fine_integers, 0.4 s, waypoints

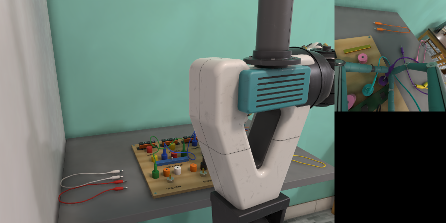R 482 -363 34, 35 -61 -71, -87 -49 0, 5, tips 0 -11 164, 4 6 164, -5 6 165. Base. Camera -342 344 516, 86 -41 -31, -43 -90 -1
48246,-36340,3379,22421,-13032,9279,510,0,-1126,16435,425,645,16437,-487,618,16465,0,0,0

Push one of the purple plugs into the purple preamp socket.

47908,-35796,2871,22430,-13024,9276,0,0,240,15710,-717,-402,15606,736,-423,15531,9,-8,0
